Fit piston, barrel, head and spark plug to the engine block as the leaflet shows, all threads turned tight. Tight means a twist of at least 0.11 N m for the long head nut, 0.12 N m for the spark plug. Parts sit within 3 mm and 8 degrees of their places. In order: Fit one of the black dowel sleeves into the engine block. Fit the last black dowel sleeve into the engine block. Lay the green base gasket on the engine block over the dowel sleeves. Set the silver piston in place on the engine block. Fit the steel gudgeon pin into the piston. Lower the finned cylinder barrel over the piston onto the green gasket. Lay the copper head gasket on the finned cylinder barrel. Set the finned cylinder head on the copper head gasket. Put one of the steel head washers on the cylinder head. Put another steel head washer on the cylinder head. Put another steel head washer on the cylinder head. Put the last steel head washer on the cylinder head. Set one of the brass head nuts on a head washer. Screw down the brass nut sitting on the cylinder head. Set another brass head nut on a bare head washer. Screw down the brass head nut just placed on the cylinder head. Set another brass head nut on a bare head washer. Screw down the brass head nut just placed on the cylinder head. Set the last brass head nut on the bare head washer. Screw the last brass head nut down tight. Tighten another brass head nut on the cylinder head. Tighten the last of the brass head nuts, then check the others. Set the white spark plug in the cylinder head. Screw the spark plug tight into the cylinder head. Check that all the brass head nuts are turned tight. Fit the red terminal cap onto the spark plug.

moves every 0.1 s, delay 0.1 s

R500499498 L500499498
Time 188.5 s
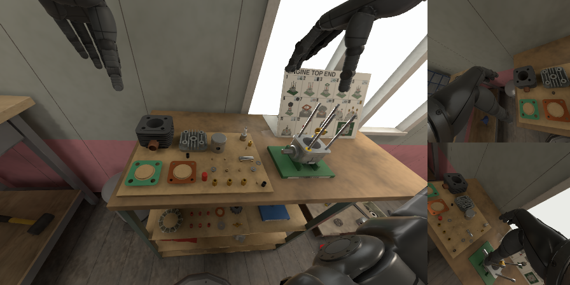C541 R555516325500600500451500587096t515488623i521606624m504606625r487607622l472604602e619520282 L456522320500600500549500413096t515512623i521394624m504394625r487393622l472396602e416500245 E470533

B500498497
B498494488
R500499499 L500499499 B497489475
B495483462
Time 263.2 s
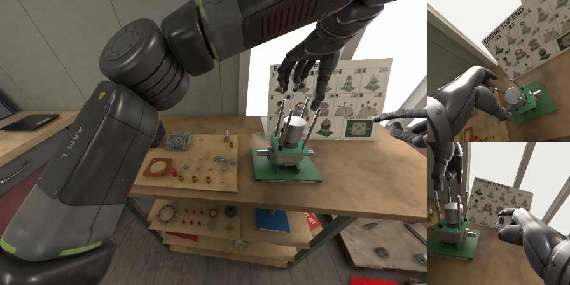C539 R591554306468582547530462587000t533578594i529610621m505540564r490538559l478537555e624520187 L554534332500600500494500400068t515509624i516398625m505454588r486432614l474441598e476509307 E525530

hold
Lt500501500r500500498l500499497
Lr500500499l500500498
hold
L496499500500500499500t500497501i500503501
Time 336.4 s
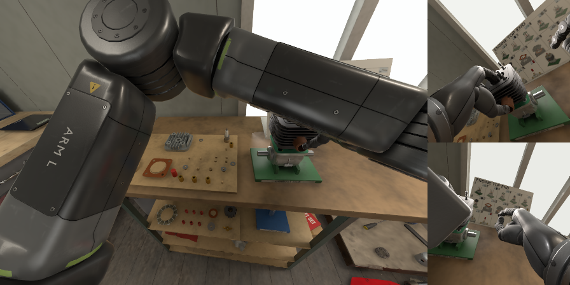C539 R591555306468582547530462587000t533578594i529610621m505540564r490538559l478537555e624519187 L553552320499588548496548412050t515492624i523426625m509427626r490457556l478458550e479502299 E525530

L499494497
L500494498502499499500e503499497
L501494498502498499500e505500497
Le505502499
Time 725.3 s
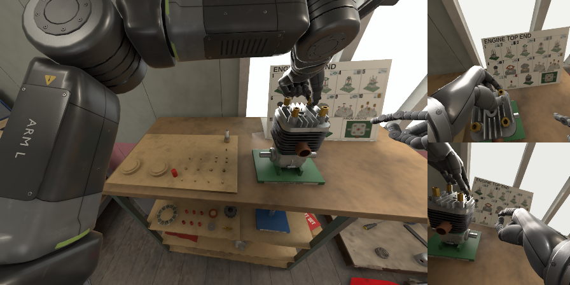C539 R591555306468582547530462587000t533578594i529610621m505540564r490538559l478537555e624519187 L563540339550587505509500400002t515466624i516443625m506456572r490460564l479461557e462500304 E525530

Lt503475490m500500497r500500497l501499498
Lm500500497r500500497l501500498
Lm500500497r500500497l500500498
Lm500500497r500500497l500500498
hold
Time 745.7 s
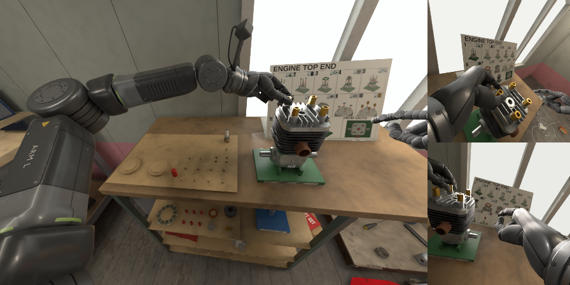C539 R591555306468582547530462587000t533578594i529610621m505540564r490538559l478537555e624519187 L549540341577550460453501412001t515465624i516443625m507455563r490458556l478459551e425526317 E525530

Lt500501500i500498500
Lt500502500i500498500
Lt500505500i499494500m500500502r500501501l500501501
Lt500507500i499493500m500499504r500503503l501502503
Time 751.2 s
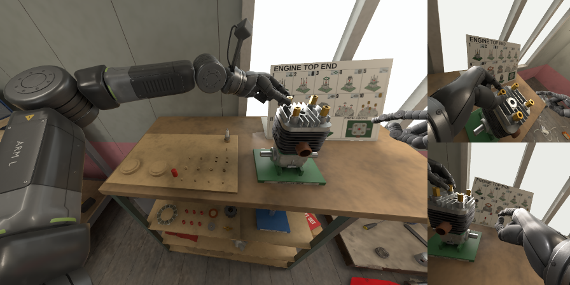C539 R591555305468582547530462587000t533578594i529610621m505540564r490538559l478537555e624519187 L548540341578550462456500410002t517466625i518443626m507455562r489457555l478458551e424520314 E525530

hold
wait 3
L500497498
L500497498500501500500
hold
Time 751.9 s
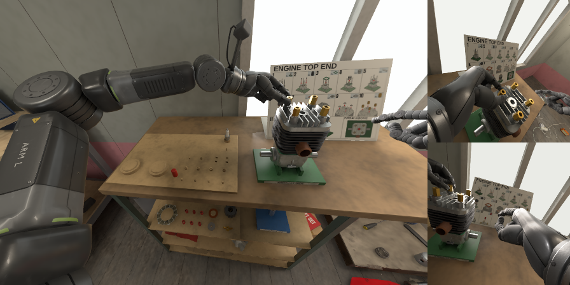C539 R591555305468582547530462587000t533578594i529610621m505540564r490538559l478537555e624519187 L548540341577550461455500411002t517466625i518443626m507455562r489457555l478458551e424522315 E525530

hold
L500498498500504500500
L500498499500508500500
L500498500500510500500t502476490
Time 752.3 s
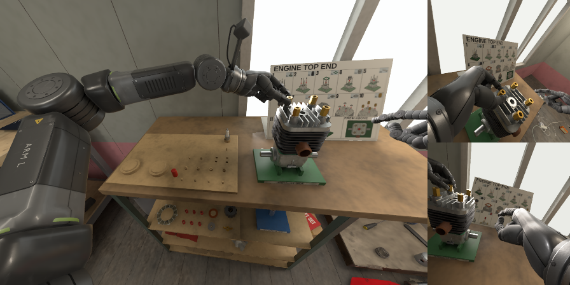C539 R591555305468582547530462587000t533578594i529610621m505540564r490538559l478537555e624519187 L548540341576551459452500412002t516466625i518443626m507455562r489457555l478458551e424523315 E525530

L500498500500509499500
hold
hold
L499497498500501500500
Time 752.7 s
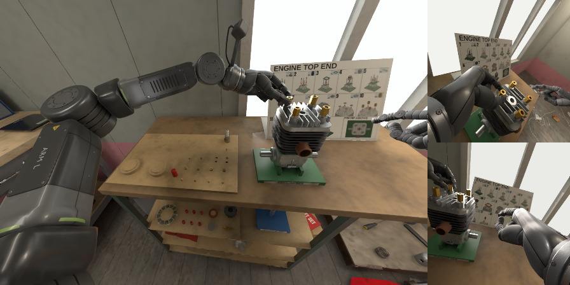C539 R591555305468582547530462587000t533578594i529610621m505540564r490538559l478537555e624519186 L548540341572550452444500417003t517467625i518443626m507455562r489457555l478458551e426530318 E525530

hold
hold
Lt500487496i500511496
L499496498t501500500i500500501
Lt500501500i500499500
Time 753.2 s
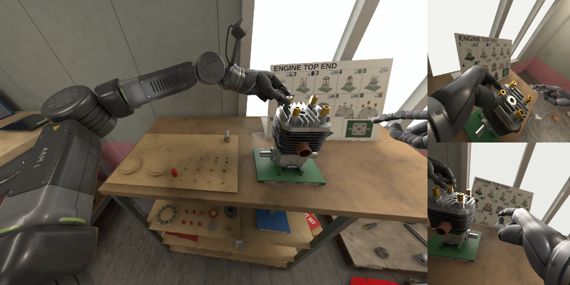C539 R591555305468582547530462587000t533578594i529610621m505540564r490538559l478537555e624519186 L548540341572550451444500417004t516467625i517441626m507455562r489457555l478458551e426530318 E525530

L499496498t501502500i501499500
L499494499t500502500i500500499
L499488500t500503500i500499499
L499479500t499507500i499493499m500501504r500502504l500501503
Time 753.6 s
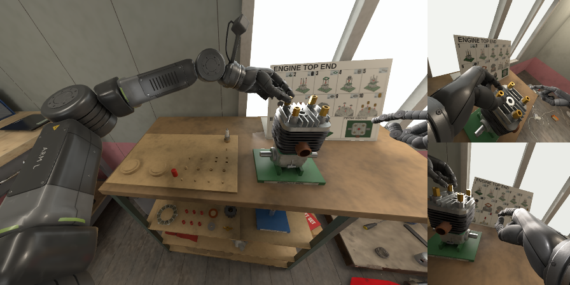C539 R591555305468582547530462587000t533578594i529610621m505540564r490538559l478537555e624519187 L548538341572550451443500418007t517469625i518439626m507455562r489457555l478458551e426530318 E525530

L500473499501500501500t499505499i498493499m500502507
L502477498507502504500t499502500m499501508r500502507l501502506e511482497
L505487497513504508500t499500500m499500506r500500504l501501503
L506494497517505511500i499500500m500500505r500500504l500500503
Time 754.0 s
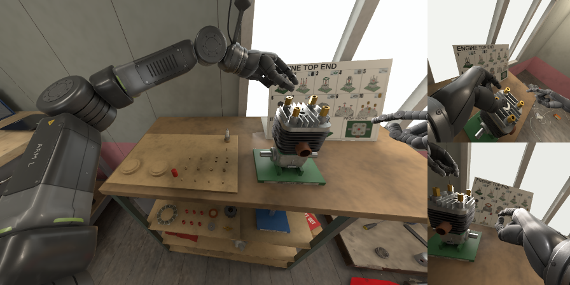C539 R591555306468582547530462587000t533578594i529610621m505540564r490538559l478537555e624519187 L549530341569555453442503419014t516474625i516433625m506457570r490459562l478460556e429526318 E525530

L507498496519505512500m500500502l500500502
L507498496520505513500m500500502r500500502
L507499496520505513500r500500502
L507498496519505512500l501500501
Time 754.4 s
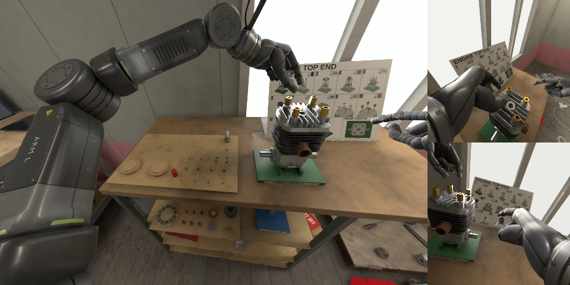C539 R592555306468582547530462587000t533578594i529610621m505540564r490538559l478537555e624519187 L551530341554577466435513425014t515474625i515432625m506457573r490459564l478460558e435519316 E525530

L507499496519505512500r500501501
L506499496519505512500e517481491
L507500495520505512500l500501501
L507500495519505512500
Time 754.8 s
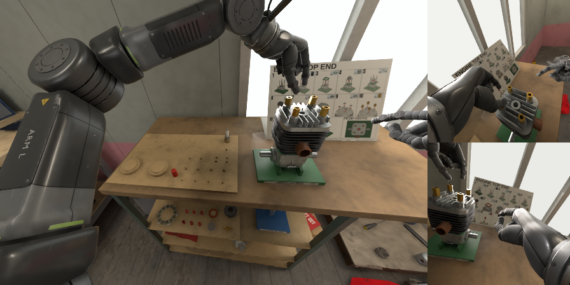C539 R591555306468582547530462587000t533578594i529610621m505540564r490538559l478537555e624519187 L554530340538591485427519434014t515474625i515433625m506457574r490460566l479460559e442511314 E525530

L507499495519505512500
L506500495519505512500
L506501495519505512500
L507501495519505513500
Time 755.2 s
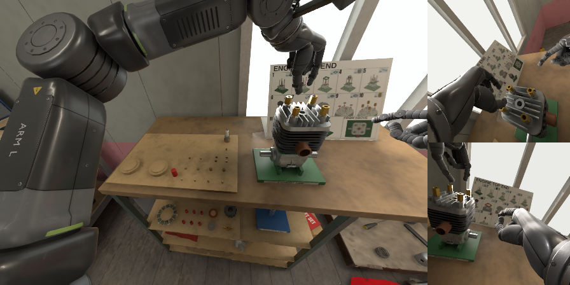C539 R591555305468582547530462587000t533578594i529610621m505540564r490538559l478537555e624519187 L556531339522597508419523446014t515474625i515433625m506457574r490460566l478461560e448505310 E525530

L507501495519505513500e518484487
L506501495519505512500
L506501495520505512500
L506503495519505512500
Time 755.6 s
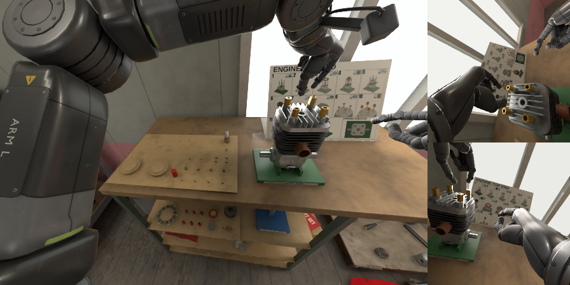C539 R591555306468582547530462587000t533578594i529610621m505540564r490538559l478537555e624519187 L559532339504593536411520459014t515474625i515433625m506457574r490460566l478461560e457499304 E525530

L506502496519505512500
L506502495519506512500
L506503495519506512500e517490485
L506503495519505512500e517493487
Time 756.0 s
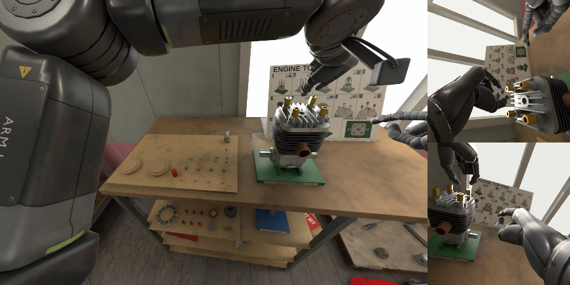C539 R591555306468582547530462587000t533578594i529610621m505540564r490538559l478537555e624519187 L562533338494582557406514469014t515474625i515433625m506457574r490460566l478461560e462496301 E525530

L505503496519505512500e517499494
L505503496518505512500e515501496
L504503497517504511500e515499494
L503502497514503508500e512500495
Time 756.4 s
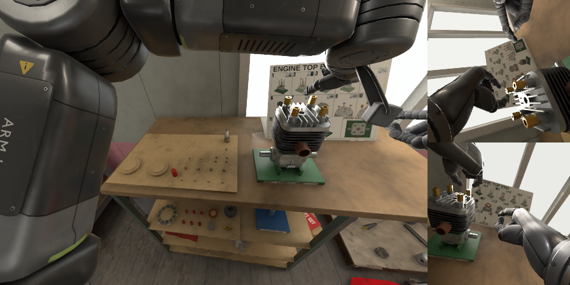C539 R591555306468582547530462587000t533578594i529610621m505540564r490538559l478537555e624519187 L564534337486561578402504479014t515474625i515433625m506457574r490460566l478461560e469494296 E525530

L502500497510503506500
hold
hold
hold
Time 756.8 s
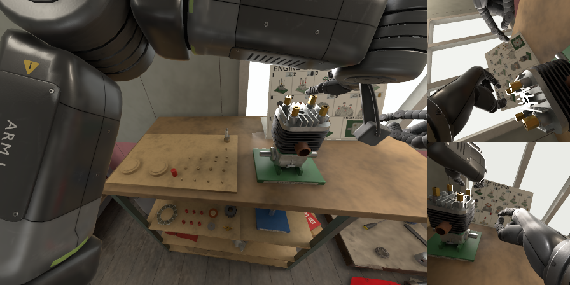C539 R591555306468582547530462587000t533578594i529610621m505540564r490538559l478537555e624519187 L565534337485553584402500482014t515474625i515433625m506457574r490460566l478461560e471494296 E525530

hold
hold
L499499500
L498500500
L498500500
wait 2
L498505500
L498511499
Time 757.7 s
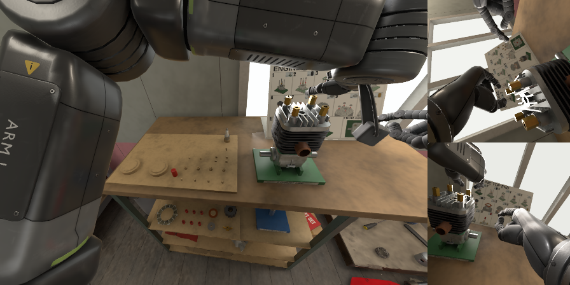C539 R591555306468582547530462587000t533578594i529610621m505540564r490538559l478537555e624519187 L565534337485553583402500482014t515474625i515433625m506457574r490460566l478461560e471494296 E525530

L498514499
L498512500
L498508499
hold
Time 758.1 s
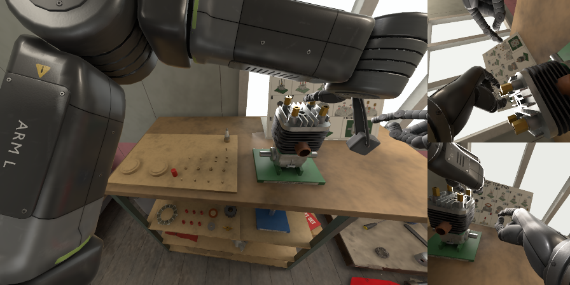C539 R591555306468582547530462587000t533578594i529610621m505540564r490538559l478537555e624519187 L565539337485553583402500482014t515474625i515433625m506457574r490460566l478461560e471495297 E525530

hold
hold
L498498501t500494500i500504500
L498498502
Lt500494500i500504500
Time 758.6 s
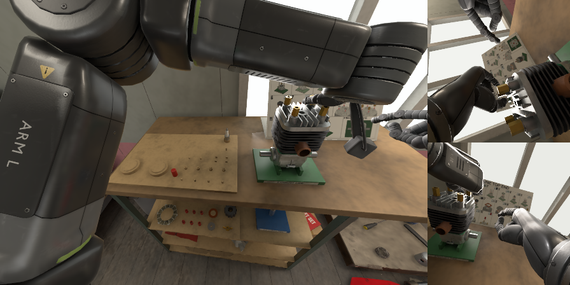C539 R591555306468582547530462587000t533578594i529610621m505540564r490538559l478537555e624519187 L565540337485553583402500482013t515473625i515433625m506457574r490460566l478461560e471496297 E525530

Lt500495499i500504500
Lt499495499i500504500
Lt499495500i500505500
Lt500501500i500503500
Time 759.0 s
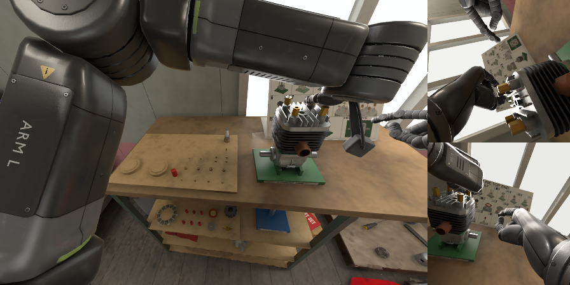C539 R591555306468582547530462587000t533578594i529610621m505540564r490538559l478537555e624519187 L564540337485553583402500482003t515466624i515439626m506457574r490460566l478461560e471496298 E525530

Lt501493497i501508497m500500499r500500499l501500499
Lt502484494i503515494m500500497r500500497l501500497
Lt503477491i504521491
Lm500500497r500500497l501500497
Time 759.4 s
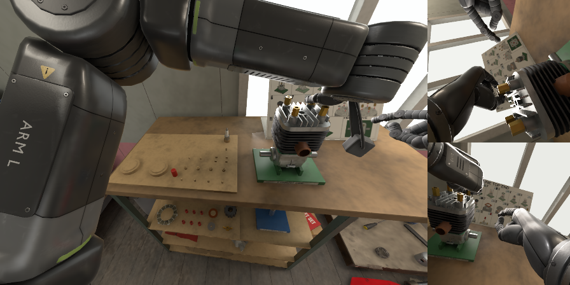C539 R591555306468582547530462587000t533578594i529610621m505540564r490538559l478537555e624519187 L564540338485553583402500482001t515465624i516441625m506456572r490460564l479461558e471496298 E525530

Lm500500497r500500497l501499497
Lt502479492m500500497
Lm500500497r500500497l500500498
Lm500500497r500499497l500500498
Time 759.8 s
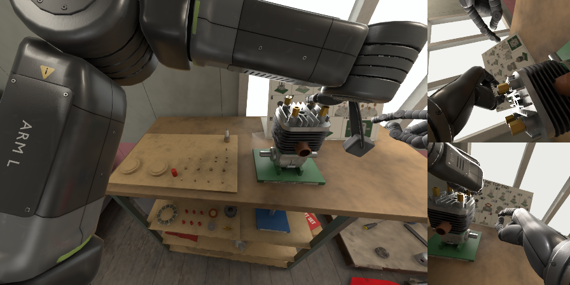C539 R591555306468582547530462587000t533578594i529610621m505540564r490538559l478537555e624519187 L564540338485553583402500482001t515465624i517441625m506456568r490460560l479460554e471496298 E525530

L498499499500502500500
L498499499500505500500m500500497r500499498l500499498
L497499499500510500500
L496499498500513500500
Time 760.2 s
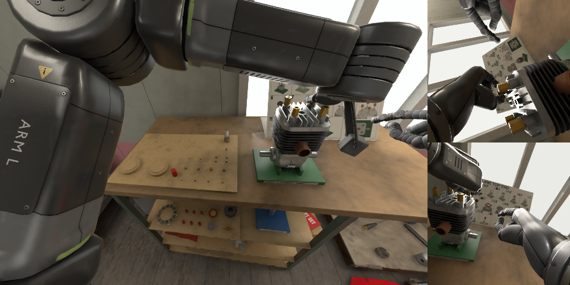C539 R591555306468582547530462587000t533578594i529610621m505540564r490538559l478537555e624519187 L564540338490553584401500489001t515464624i517441625m506456565r490459557l478460552e468496299 E525530

L496499499500513500500t503479492m500499498r500499499l500499499
L497499499500511500500
L498499499500507500500
Lr499499499
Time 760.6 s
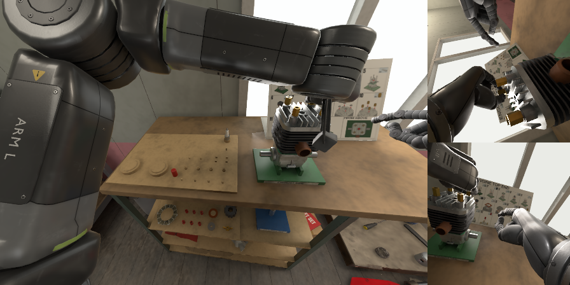C539 R591555306468582547530462587000t533578594i529610621m505540564r490538559l478537555e624519187 L564540337503553585400500504001t517463624i517440625m506455563r490458557l478459551e462498303 E525530

L499499499500501500500
hold
hold
L499499499500503500500
L498499499500506500500
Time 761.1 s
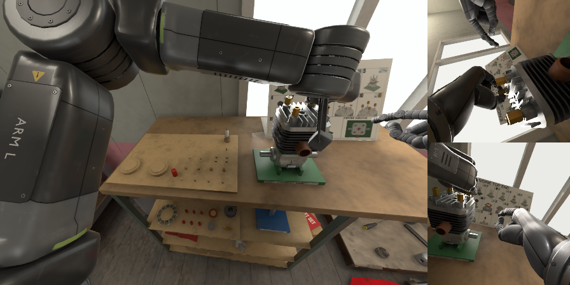C539 R591555306468582547530462587000t533578594i529610621m505540564r490538559l478537555e624519187 L564540338504553585400500505001t517464624i517441625m506455563r489458556l478459551e461498303 E525530

L497499499500508500500
L497499499500509500500
L497499499500509500500
L498499499500507500500e492502503
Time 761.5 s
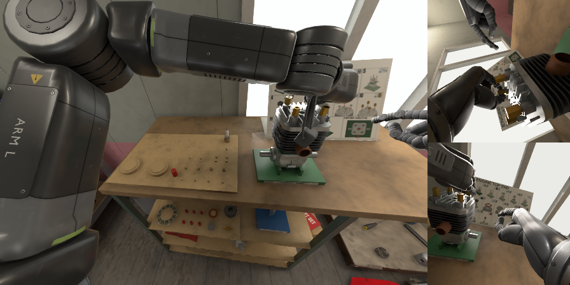C539 R591555306468582547530462587000t533578594i529610621m505540564r490538559l478537555e624519187 L564540337514553584401500517000t517463624i517440625m506455563r489458556l478459551e456500305 E525530

hold
hold
Lt500481493i503522491r500499500
hold
hold
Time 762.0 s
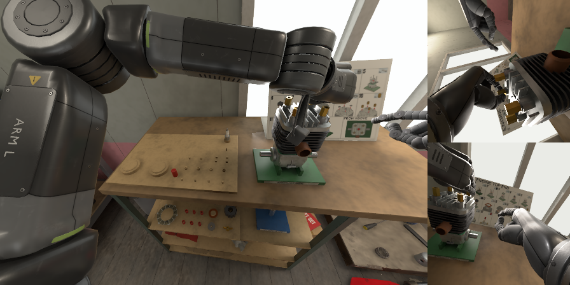C539 R591555306468582547530462587000t533578594i529610621m505540564r490538559l478537555e624519187 L564540338516553583402500519001t517463624i518440625m506455563r490458556l478459551e455500305 E525530

Lt500490497i499512496
L498499500t500499500i498500500r500501500
L498498500t500500499i499499500
L498496500t500501500i500498500
L499491500t500501500i500498500
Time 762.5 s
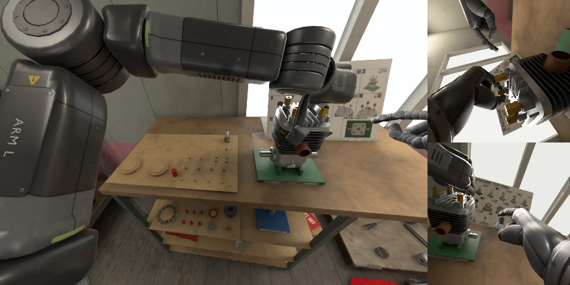C539 R591555306468582547530462587000t533578594i529610621m505540564r490538559l478537555e624519187 L564540337516553583402500520004t517465624i518438626m506455563r490458556l478459551e455500306 E525530

L499486499t500502500i500498500
L499483495500496499500t499507500i499495500m500501504r500500503l500500502
L499485490499490499500t498508500m500502507r500501504l500501503
L500489484499484500500t498505500i498497499m500502507r500503504l501502506e522483480
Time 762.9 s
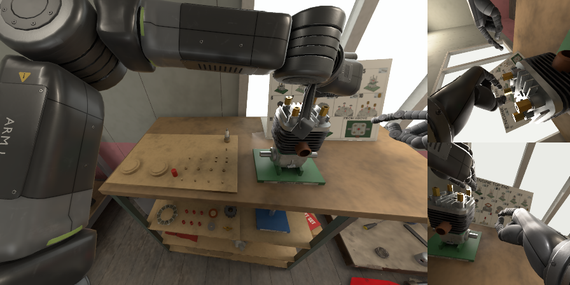C539 R591555306468582547530462587000t533578594i529610621m505540564r490538559l478537555e624519187 L564534336512553584401500514012t516472624i517434626m506457567r490458559l478459553e457497303 E525530

L501492480499480500500m500500506r500501506e529486480
L501494478499477500500i499500500m500500502l500500503e534492483
L501495478498476500500m500500502l500500502
L501495480499477500500m500500502r500500502l500500502
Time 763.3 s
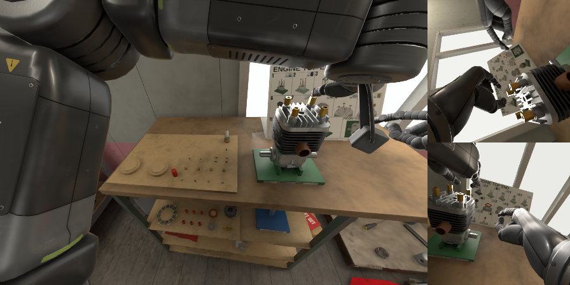C539 R591555306468582547530462587000t533578594i529610621m505540564r490538559l478537555e624519187 L564533329490555583401500488014t515474624i515432625m506457571r490460564l478460557e465493297 E525530

L500495481499479500500e534502485
L500502486500485500500e526511498
L499511493500491500500m500499501e517516508
L498510498e509511507
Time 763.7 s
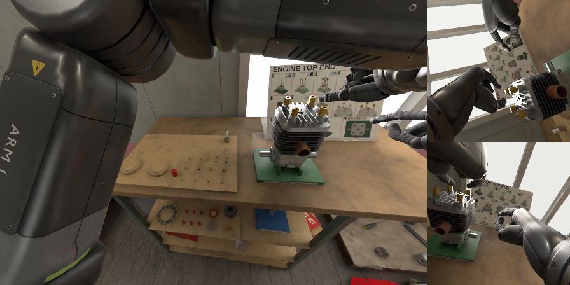C539 R591555306468582547530462587000t533578594i529610621m505540564r490538559l478537555e624519188 L564533322470556577407500464014t515474624i515433626m507457573r490460566l478461559e478494292 E525530

hold
hold
hold
hold
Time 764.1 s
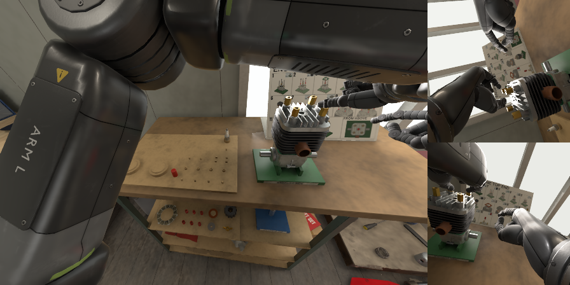C539 R591555306468582547530462587000t533578594i529610621m505540564r490538559l478537555e624519187 L563535322468555577408500462014t515474624i515433626m507457574r490460566l478461559e480496294 E525530

hold
hold
hold
L498505500
L498511500e503509507
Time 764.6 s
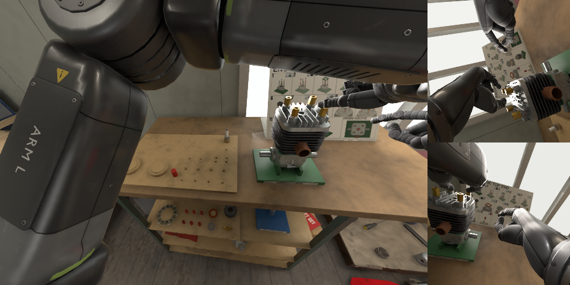C539 R591555306468582547530462587000t533578594i529610621m505540564r490538559l478537555e624519188 L564535322468555577408500462014t515474624i515433626m507457574r490460566l478461559e480497294 E525530

L499514500e504512510
L499512500e505512509
L498506499e503507505
hold
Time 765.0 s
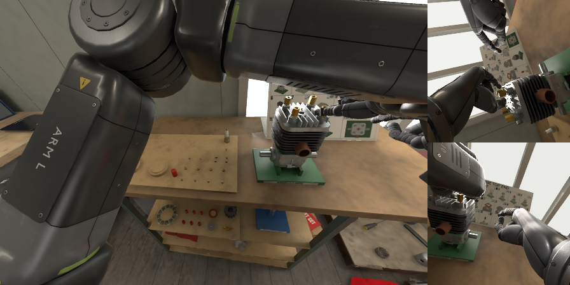C539 R591555306468582547530462587000t533578594i529610621m505540564r490538559l478537555e624519187 L564540322468555577408500462014t515474624i515433626m507457574r490460566l478461559e481500297 E525530

hold
L499499499
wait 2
L498499500t500498501i500504500
L497499501t500496500i500506500
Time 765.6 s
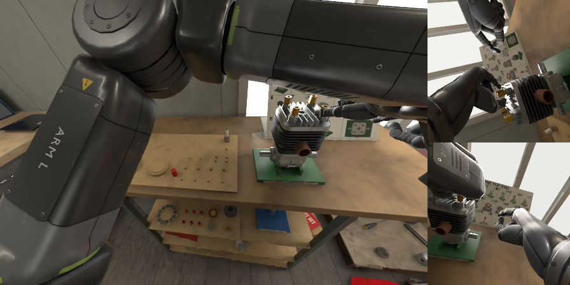C539 R591555306468582547530462587000t533578594i529610621m505540564r490538559l478537555e624519187 L563540322468555577408500462014t515474624i515433626m507457574r490460566l478461559e481500297 E525530

Lt500495500i500506500
Lt500495500i500506500
Lt500496500i501506500
Lt500496500i500502500
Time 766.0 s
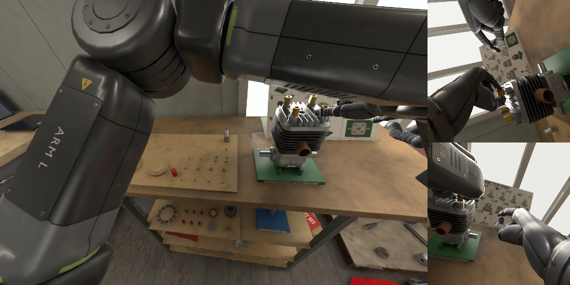C539 R591555306468582547530462587000t533578594i529610621m505540564r490538559l478537555e624519187 L563540322468555577408500462006t515469624i515439626m507457574r490460566l478461559e481500297 E525530

Lt500495500i500501499
Lt500496499i501508498
Lt501488496i503517495m500500498r500500498l501500498
Lt502481492i504524490m500500497r500500497
Lt502478491i504525489m500500497r500500497l501499497
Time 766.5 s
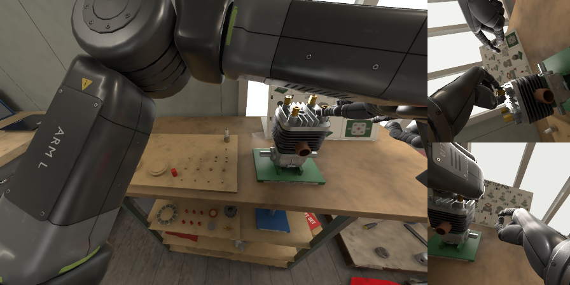C539 R591555306468582547530462587000t533578594i529610621m505540564r490538559l478537555e624519187 L563540322468555577408500462002t515466625i516441626m507456574r490460565l478461559e481500297 E525530

L498499499t502477491i502525489m500500497r500500497
Lm500500497r500500497l501499498
Lt502483493m500500497r500500497l500500498
Lm500500497r500499497l500500498
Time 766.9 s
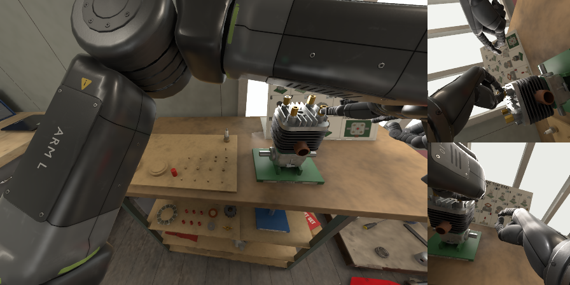C539 R591555306468582547530462587000t533578594i529610621m505540564r490538559l478537555e623519188 L564540321469555577407500462000t515460623i519448625m507456569r490460561l479460556e481500298 E525530

Lt503483493i502519491m500500497r500499497l500500498
Lm500500497l500499498
L495500505499502500500t502482493i502520491m500500497r500499498l500499498
L494500505500505500500i503520490m500499498l500499498
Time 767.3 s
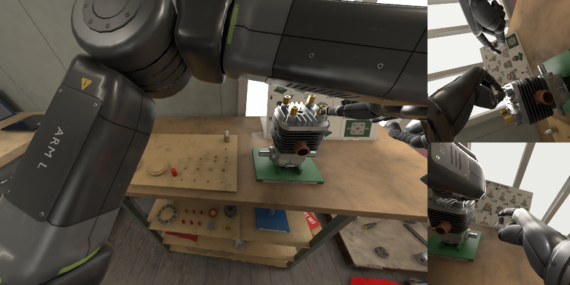C539 R591555306468582547530462587000t533578594i529610621m505540564r490538559l478537555e623519188 L564540321469555577407500463000t515460623i517448625m507456566r490459558l479459553e480500298 E525530

L493501504500510500500m500499498r500499499
L493501504500513500500r500499499
L494501505499514500500t502482492i503522490
L495501505500511500500i503521490
